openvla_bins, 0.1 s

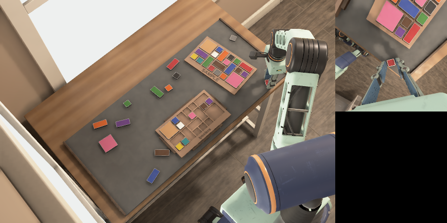R 396 -123 1702, 6 43 90, -13 -89 43, 32. Base. Camera 1547, -7 -43 -90

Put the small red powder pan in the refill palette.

128 128 128 128 128 128 60 128 128 128
